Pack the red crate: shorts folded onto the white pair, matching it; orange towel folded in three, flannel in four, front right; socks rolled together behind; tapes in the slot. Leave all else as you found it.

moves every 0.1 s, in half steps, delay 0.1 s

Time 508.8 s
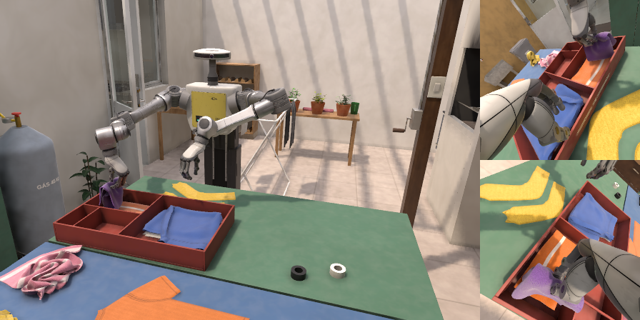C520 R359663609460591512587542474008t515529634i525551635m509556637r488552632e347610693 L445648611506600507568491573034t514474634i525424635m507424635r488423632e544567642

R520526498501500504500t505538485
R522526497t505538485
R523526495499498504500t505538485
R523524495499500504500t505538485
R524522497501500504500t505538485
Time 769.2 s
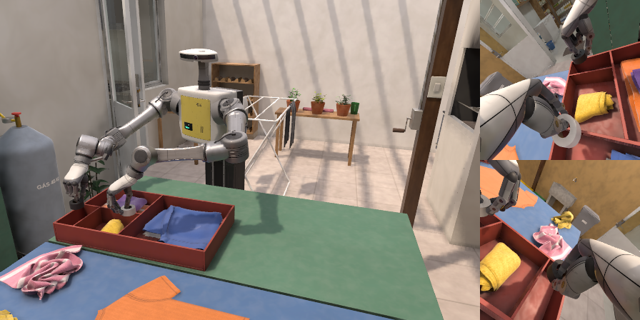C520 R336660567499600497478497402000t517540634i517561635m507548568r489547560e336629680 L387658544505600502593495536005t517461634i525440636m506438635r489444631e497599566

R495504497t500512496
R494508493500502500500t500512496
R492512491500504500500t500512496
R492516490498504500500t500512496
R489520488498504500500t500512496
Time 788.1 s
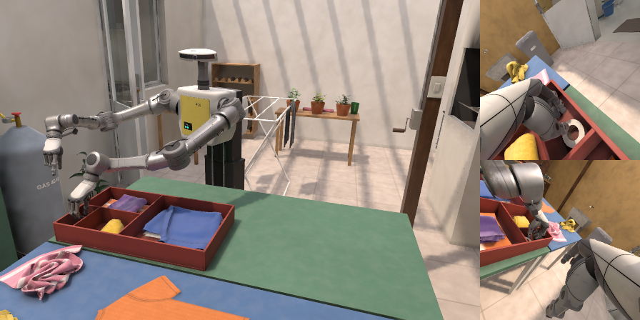C520 R288649621503599490518489402060t510499634i516604636m507547580r489544571e311617730 L333679573502600505547495588018t516466634i525432636m506432636r489432631e435618593

L502464500
L502464502
L504466501
L506468501t500501500r500499500
L508470500e498480492
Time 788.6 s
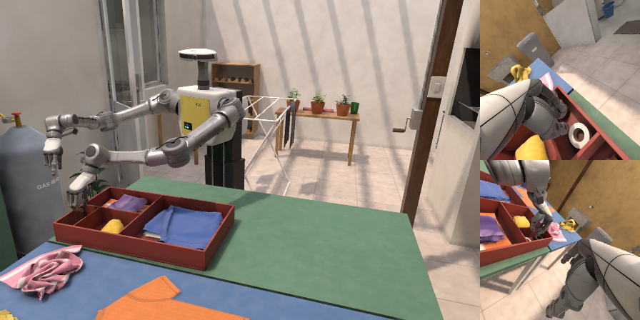C520 R288649621503599490518489402060t510499634i516604636m507547580r489544571e311617730 L333670573502600505547495588018t516466634i525432636m506432636r489432631e435614591

L512472499500502500500
L516472499t500502500i500498500m500498500r500498500
L522472497500504500500t500501500i500499500m500499500r500499500
L526474498500504500500t499504500i500496500m500496500r500496500
L528476498500504500500t500501500i500499500m500499500r500499500
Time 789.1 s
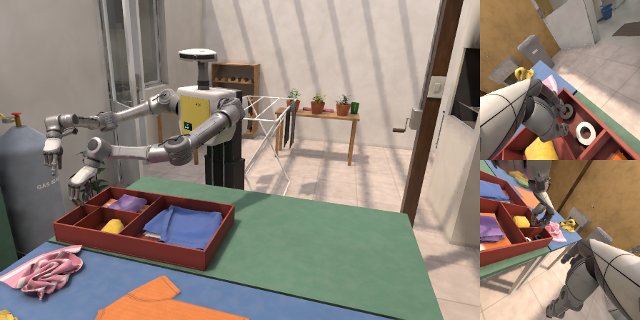C520 R288649621503599490518489402060t510499634i516604636m507547580r489544571e311618730 L337663572502600504549495587023t515469635i525430636m506430636r489429631e440611586

L532476497500506500500t500503500i500497500m500496500r500497500
L534478497502506500500t500500499i499500500m500500499r500500499
R504498499 L533480499502506500500t499503500i500496500m500496500r500497500
L529482500500504498500t500501500i500499500m500499500r500499500
L522488499500504498500t499504500i500496500m500496500r500496500
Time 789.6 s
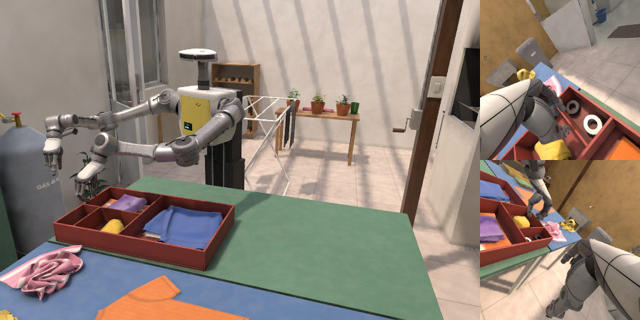C520 R288649620503599490518489402060t510499634i516604636m507547580r489544571e311618730 L345658572502600504553495585030t515472634i525426636m506426636r489426631e448609580

L516492499t499505500i500495500m500495500r500495500
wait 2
L504498501
hold
Rt500499500
L509496502500502500500t500502500i500498500m500498500r500498500
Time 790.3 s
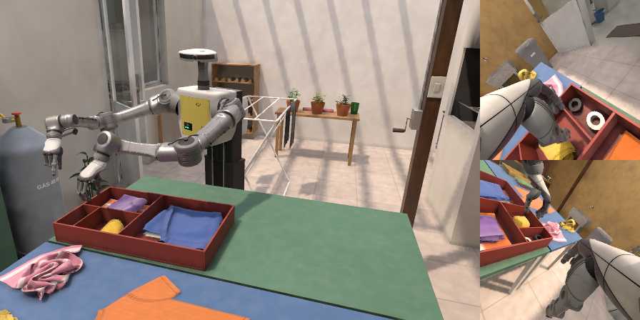C520 R288649620503599490518489402061t510499634i516604636m507547580r489544571e311618730 L347657571503600505554495584039t514477634i525421636m507421636r489421631e449609579

Rt500499500i500502500 L515494501498502502500t500501500i500500499m500500499r500499500
L520492500498504502500t499504500i500497500m500497500r500496500
Rt500498500i500502500 L527490500498506502500t500501500i500499500m500499500r500499500
L533486499497506503500t499504500i500496500m500496500r500496500
Rt500497500i500502500 L537484500497506503500t500501500i500499500m500499500r500499500
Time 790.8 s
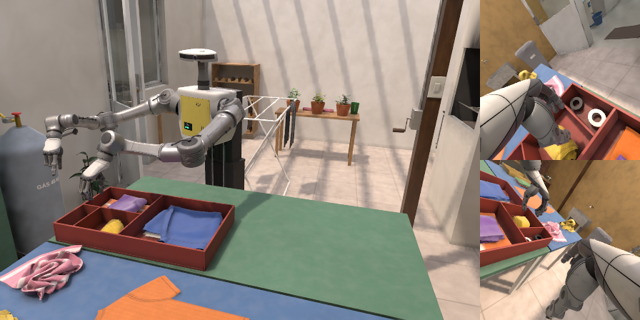C520 R288649620503599490518489402064t510496634i516606636m507547580r489544571e311618730 L351655571501600503557497582044t514480634i525419635m507419635r489418631e456609576

L539484500497508503500t499504500i500496500m500496500r500496500e535490482
Rt500498500i500502500 L539486500497508503500t500501500i500499500m500499500r500499500
L539486500498508502500t499504500i500496500m500496500r500496500
R504496501500502502500t500498500i500502500 L539486500498508500500t500501500i500499500m500499500r500499500
L538484498496508501500t499504500i500496500m500496500r500496500
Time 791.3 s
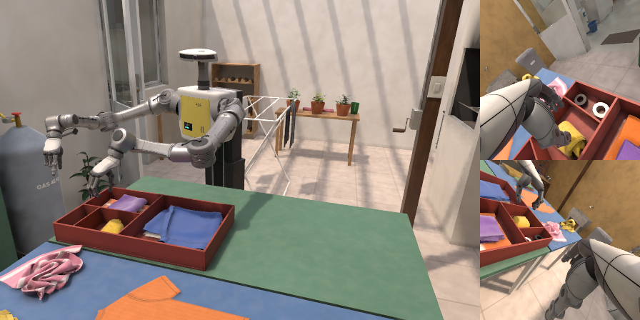C520 R288649620502599490518489402068t509493634i516608636m507547580r489544571e311618730 L361652571499600499563501578053t513484634i525415635m507414635r488414631e467608572

Rt499498499i500503499 L536486498497506503500t500501500i500499500m500499500r500499500
L535488501498506502500t499504500i500496500m500496500r500496500
Rt500499500i500500501 L529490502498506502500t500501500i500499500m500499500r500499500
Rt500499500i500501500 L522490499t499504500i500496500m500496500r500496500
Rt500499500 L516492499500502500500t499506499i500494500m500494500r500494500
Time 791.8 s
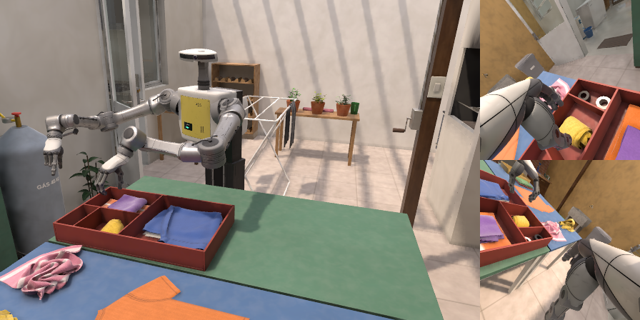C520 R289649620502599490517490402072t509490633i516611635m507547580r489544571e311618731 L369648571496600496567505574060t512487634i525411635m507411635r488410631e476607569

L510496500500502500500t499509499i500491500m500491500r500491500
Lt498511500i500489500m500490500r500490500
Lt498511500i500489500m500489500r500489500
Lt498511500i500490500m500489500r500490500
Lt498510499i500490499m500489500r500489500
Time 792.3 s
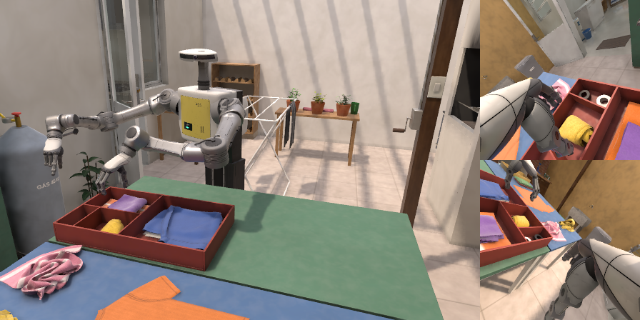C520 R289649620502599490517490402074t509490633i516612634m507547580r489544571e311618730 L370648571496600496568505573090t510502634i525395636m507396636r488395631e477607569

L502498502 B497501501
B490503503
B481506505
B471510508
B462513511
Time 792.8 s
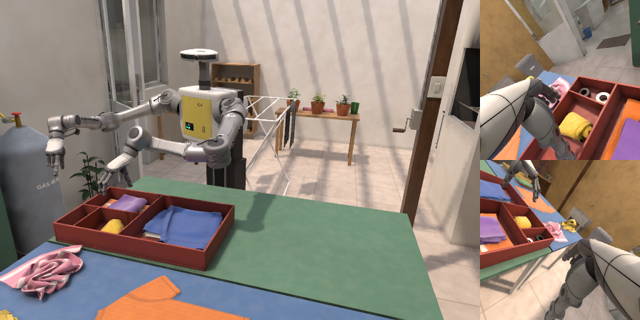C520 R294650621502599490518490402074t509490633i516612634m507547580r489544571e318618733 L376648573497600497567505574104t509510633i525387635m507387636r488386631e486607574

R507494503 B454515514
B447517516
B442519517
B438520518
B436521519
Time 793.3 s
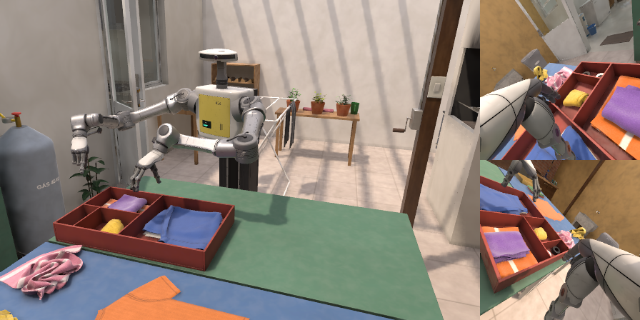C520 R324649629503599490524490403074t509490633i516612634m507547580r489544571e342618741 L409648584497600496563505578104t509510633i525387635m507387636r488386631e519607592

B434522519
B436521519
B438520519
B442519517
B447517515
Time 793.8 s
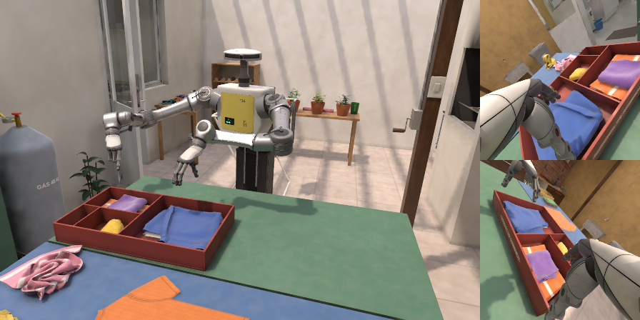C520 R360649639503599490530490405074t509490633i516612634m507547580r489544571e370618753 L449648601497600496557505582104t509510633i525387635m507387636r488386631e557607617

B454515514
B462512512
B471510508
B480507505
B491503503
